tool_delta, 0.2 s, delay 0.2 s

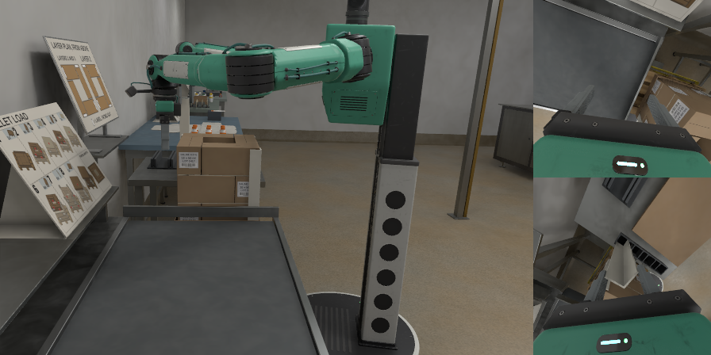R -343 166 1861, 0 100 -1, 63 0 77, 56. L -285 230 1221, -1 100 0, -23 0 97, 99. Base. Camera 1267, 1 26 97, 100 -4 0

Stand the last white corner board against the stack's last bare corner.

R486461436500500517494 L500500500500500500500 B500500500
